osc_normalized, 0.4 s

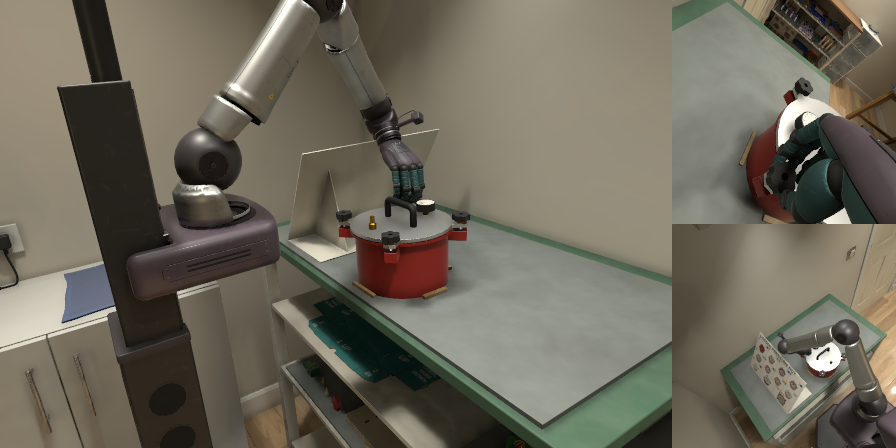R 517 12 156, 0 -1 -100, -10 -100 1, 18, tips 1 30 122, 22 61 125, 4 63 125, -13 57 121, -28 59 109. Base. Camera -138 -818 471, 45 83 -33, 86 -50 -8

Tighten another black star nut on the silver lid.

[-0.007, 0.000, 0.004, 0.000, 0.000, 0.000, 0.94, -0.043, -0.070, 0.058, 0.000, 0.052, 0.035, 0.002, 0.028, 0.020, 0.000, -0.012, 0.000, 0.000, -0.016, 0.000, 0.000, 0.000, 0.000]
